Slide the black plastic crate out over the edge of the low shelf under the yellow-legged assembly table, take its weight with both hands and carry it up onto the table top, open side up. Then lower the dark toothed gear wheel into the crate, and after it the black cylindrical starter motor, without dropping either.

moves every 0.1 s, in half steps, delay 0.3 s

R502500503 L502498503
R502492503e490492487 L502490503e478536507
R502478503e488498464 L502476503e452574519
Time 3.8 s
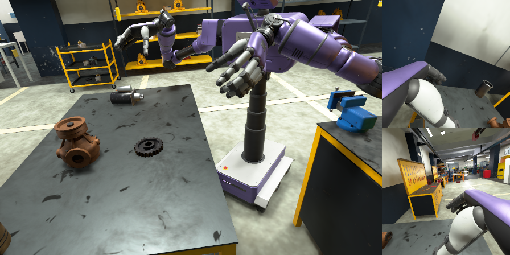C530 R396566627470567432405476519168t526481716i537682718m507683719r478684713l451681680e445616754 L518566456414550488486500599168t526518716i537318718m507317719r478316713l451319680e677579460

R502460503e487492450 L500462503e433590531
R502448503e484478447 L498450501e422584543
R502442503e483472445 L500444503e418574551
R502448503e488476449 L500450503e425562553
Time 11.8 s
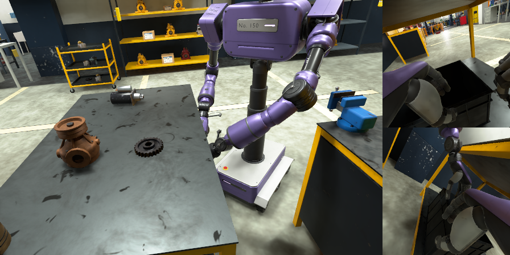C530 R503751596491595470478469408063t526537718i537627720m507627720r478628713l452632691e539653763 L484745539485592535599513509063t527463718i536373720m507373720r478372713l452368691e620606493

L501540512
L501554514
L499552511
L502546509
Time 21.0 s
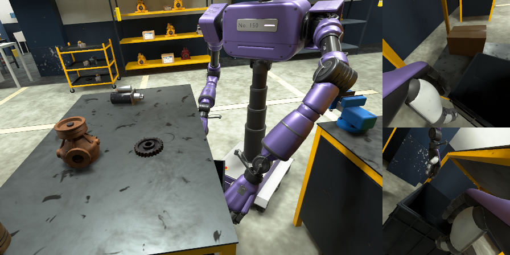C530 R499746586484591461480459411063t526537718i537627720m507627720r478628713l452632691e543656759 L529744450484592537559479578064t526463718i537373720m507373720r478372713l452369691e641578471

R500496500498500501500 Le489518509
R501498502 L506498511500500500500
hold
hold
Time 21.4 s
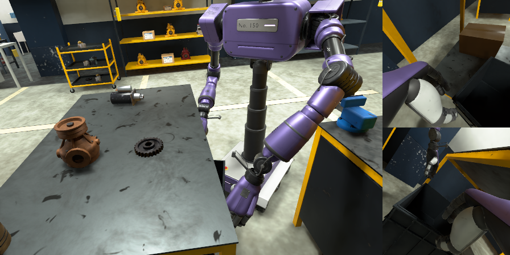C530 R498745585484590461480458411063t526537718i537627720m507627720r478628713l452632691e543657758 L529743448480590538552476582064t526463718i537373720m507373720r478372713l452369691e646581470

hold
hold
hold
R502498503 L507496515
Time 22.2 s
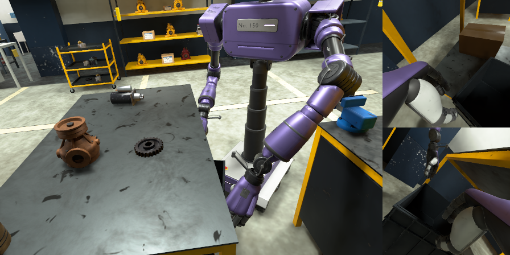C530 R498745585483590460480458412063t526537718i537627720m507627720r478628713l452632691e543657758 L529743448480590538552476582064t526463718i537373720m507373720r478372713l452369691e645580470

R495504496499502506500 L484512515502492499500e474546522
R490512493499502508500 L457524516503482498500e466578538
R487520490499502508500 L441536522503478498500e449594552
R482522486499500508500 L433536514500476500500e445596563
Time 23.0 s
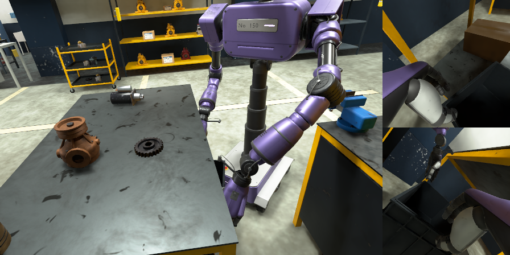C530 R493750582476589460484456412063t526537718i537627720m507627720r478628713l452632691e546660752 L514752451476589538536471589064t526464718i537373720m507373720r478372713l452369691e636598480

R484540492504494502500 L463532514489484506500
R485538494504496502500i500499500m500499500r500497500l500497500 L470530513491488505500t500497500i500503500m500503500r500503500l500503500
R492534496t500506499i500496499m500498499 L480528513492490503500t500493499m500502499
R495530496503498500500t500503500i500496500m500496500r500497500l500498500 L483524511494492502500t500494500i500503500m500504500
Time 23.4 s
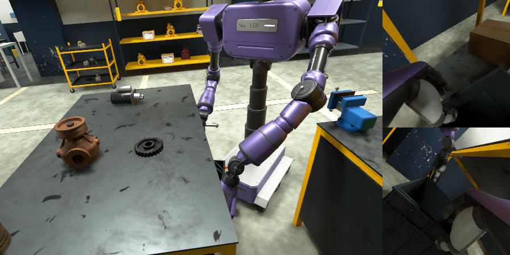C530 R489760580475589462488458410063t526537718i537627720m507627720r478628713l452632691e539662747 L502760453471591531525476594064t526464718i537373720m507373720r478372713l452369691e625607491

R495524496t500504500i500495500m500495500r500495500l500496500 L490522510496494501500t500498500m500501500r500505500l500505500
R496518498t500502500i500496500m500495500 L493514508496494501500t501490498i500506499m500504499l500504500
R500510500500500500500t500504500i500498500m500499500l500496500 L500504507t500499500i500504500m500503500r500502500
R501502502t501515497i500493498m500496498 Lt500492498i500504499m500503499r500501500
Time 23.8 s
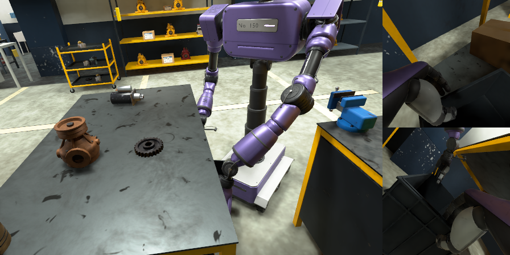C530 R487767579475589463490460409056t526541717i537623719m507623720r478624713l452628691e535663743 L498766454469591528521478595055t527458718i537376719m507376719r478376713l452372691e619614500

Rt500501500i500499500m500499500 Lt501484496i499508498m500505499
Rt500507498i500495499m500496499r500494500l500494500 Lt499500500i500501500m500501500r500505500l500504500
Rt499496502i500501501m500499501r500497500l500497500 Lt500495500i500504500m500502500r500506500l500505500
Rt500500502i500498501m500496501r500495500l500495500 L508492507t499507503i500500501m500503501l500505500
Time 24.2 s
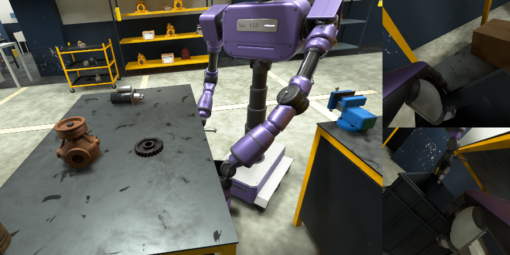C530 R486768579475589463490460409043t527549716i537617719m507619719r478621713l452624691e535664743 L497768454468591526519479596034t528444714i536385718m507382718r478379713l452375691e617616502

Rt500499502i500498501m500496501r500495500l500495500 Li500502501r500505500l500505500
Rt500504500i500496500m500495500 Lt499501502i500502501m500504501r500504500l500505500
Rt500506500i500495500m500494500r500495500l500494500 Lt500498500i500503500m500505500r500504500l500505500
Ri500495500m500495500r500495500l500494500 Lt500496500i500505500m500505500r500504500l500505500
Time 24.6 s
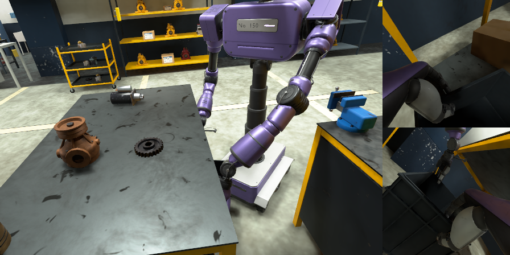C530 R486768579475590463490460409040t526549718i536615719m507615720r478613713l452617692e535664743 L497768454468591526519479596038t526449717i537385719m507385719r478386713l452382691e617616503

Rt500505500i500495500m500495500r500495500l500494500 Lt500495500i500505500m500505500r500504500l500505500
Rt500505500i500495500m500494500r500495500l500494500 Li500504500m500505500r500504500l500505500
Rt500505500i500495500m500495500r500495500l500494500 Lt500496500i500505500m500505500r500504500l500505500
Rt500505500i500495500m500494500r500495500l500494500 Lt500496500i500505500m500505500r500504500l500505500
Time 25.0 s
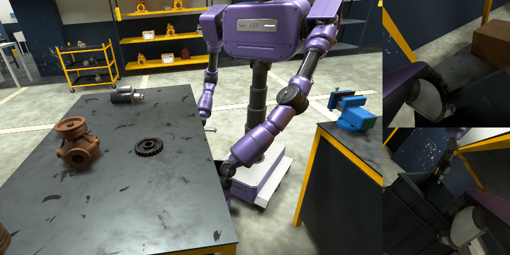C530 R486768579475590463490460409027t527555718i536609719m507608719r478607713l452610692e535664743 L497768454468591526519479596027t526445718i537391719m507391719r478391713l452389691e617616503

Rt500505500i500495500m500494500r499500500l500494500 Lt500496500i500505500m500505500r500504500l500505500
Rt499505500i500495500m500494500r500501500l500494500 Lt500496500i500505500m500505500r500504500l500505500
Rt499505500i500495500m500494500l500494500 Lt500496500i500505500m500505500r500504500l500505500
Rt500505500i500494500m500500499l500494499 Lt500495500i500505500m500505500r500505500l500505500
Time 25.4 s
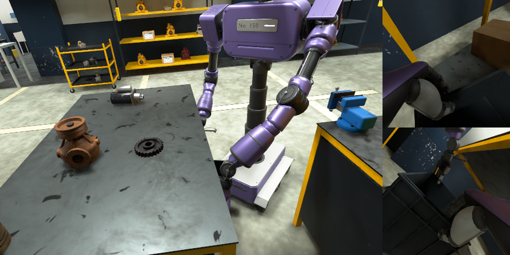C530 R486768578475589463490460409014t527561718i536602720m507601720r478605713l452602692e535664743 L497768454468591526519479596016t527440718i537397719m507397719r478396713l452395691e617616503

Rt500505500i500494500l501498499 Lt499495500i500505500m500505500r500505500l500505500
Rt500505500i500499500 Lt499495500i500505500m500500499r500505500l500505500
Rt500505500i500500499 Lt500495500i500506500r500505500
Rt501510496i500491497m500497499r500498499l500499500 Lt500495500i500500499r500499500
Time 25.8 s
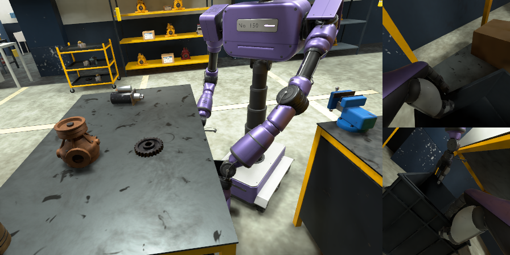C530 R486768578475589463490460409006t526567718i537598720m507601719r478605713l451599691e535664743 L497768454468591526519480596005t526434718i537402720m507402720r478402713l452402691e617616503

Rt502522491i499483494m500493497r500496499 Lt501490496i500507497m500504499r500502499l500502500
Rt504533486i498477492m500489496r500495498l501497499 Lt502477491i499513495m500508498r500504498l500501500
Rl501496499 Lt504467485i498521492m500511496r501506498
Lm500509496
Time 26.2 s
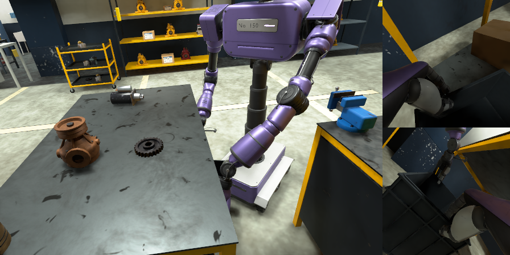C530 R486768578475590463490460409002t527571717i537597720m507600719r478604713l451599691e534664743 L497768454468591526519480596002t526431718i537403720m507401719r478402713l452404691e617616503

Rt504532487l501497499
Rm501492496l501497499 Lt504467487
hold
hold
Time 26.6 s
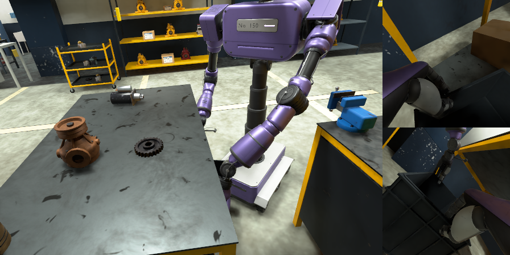C530 R486768578475590464491461409000t526571717i536596720m507599719r478603712l451598691e534664743 L496768454468591525519480596000t526430717i536405719m507403718r478404713l452405691e617616503

hold
hold
hold
hold
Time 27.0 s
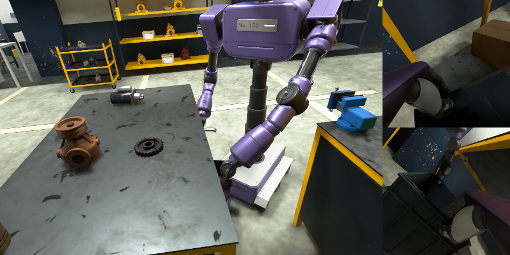C530 R486768578475590464491461409000t526571717i536596720m507599719r478603712l451598691e534664743 L496768454468591525519480596000t526430717i536405719m507403718r478404713l452405691e617616503

R508498484497498500500 L530490490501496502500
R515498463497496500500 L551490471500492500500
R523496442497494500500 L571490451502490499500e525502483
R526496432498492501500 L579488442504490499500e530498480
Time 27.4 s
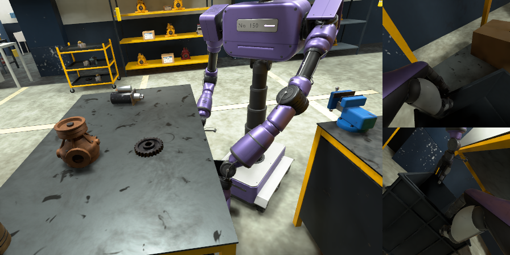C530 R487768577475590464491461408000t526571717i536596720m507598719r478602712l451598691e533664742 L498768453468591525519480596000t526430717i536405719m507404718r478404713l452405691e618616502

R530492427497490500500 L585486437503490500500e539498475
R533484432498492497500 L585478443503490500500e542494470
R540460447496494498500 L580454456503492498500e550474457
R549432462 L573428467e556456445
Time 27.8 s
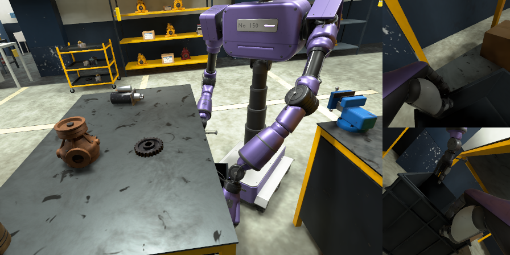C530 R493768562477590462499461408000t526571717i536596720m507598719r478602712l451598691e528666733 L513768439465591521511481598000t526430717i536405719m507403718r479404713l452405691e628613493

R555412473494498499500 L565414473502500499500e556446445
R557406476 L563408474e552444450
R554408479 L562412475e550444454
R555412480 L560414476503506498500i499518493m501509496l500502499e548444461
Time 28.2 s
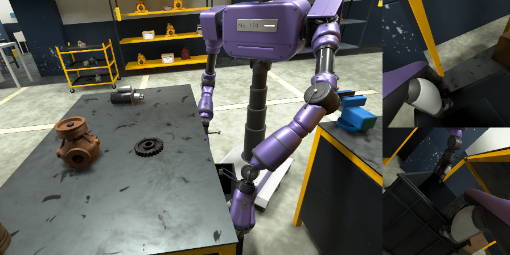C530 R503756554479590462501462408000t526571717i536596720m507598719r478602712l452598691e529667729 L527755432463591519505482598000t525431717i536406719m507403718r478403713l452405691e645603479

R556416485 L563418480e543444464
R553414484 L563416480e544442469
R555414486 L562416482e545440473
R555414486 L562414482e542440476
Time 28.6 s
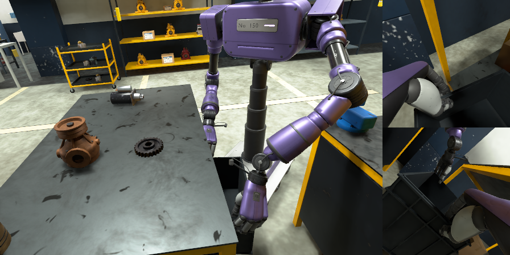C530 R515738550479590462501461408000t526571717i536596720m507598719r478602712l452598691e539668730 L539738427464592517507484598000t526431717i536406719m507404718r479404713l452406690e662590469

R553414487496500501500 L561414484e543440480
R552414485 L561414484507500500500e539442482
R549414485496498501500e482506473 L562416485e539444488
R547414486e430508471 L563416487506500498500e540446490
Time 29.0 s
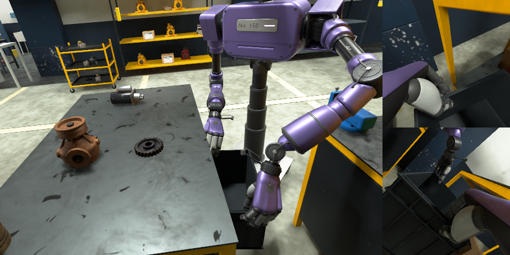C530 R526721546479590462501461408000t526571717i536596720m507598719r478602712l452598691e548669728 L551721424464592518506483598000t526431717i536406719m507404718r479404713l452406690e678577464

R540416487497498500500e408506465 L561416488506498498500e541450494
R539418488496496498500e431508460 L560416489506496498500e540452497
R537416486496494498500e457508457 L564416488506496501500e542452498
R536418488497492500500e449506451 L565418490506496501500e544454501
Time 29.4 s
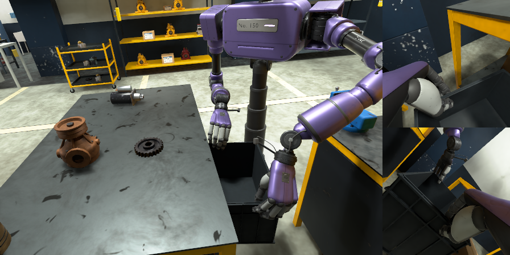C530 R535707543479590461503461408000t526570717i536596720m507598719r478603712l452599691e542670724 L562706422464592518505483598000t526431717i536406719m507404718r479404713l452406690e693566462

R532418486497492500500e432502444 L565416493504494499500e544458504
R527420486496492498500e439502441 L564418494506494498500e542462506
R525420486496492498500e454502440 L566418494506494498500e543464510
R525418486496490498500e461502436 L569420498506492498500e544468511
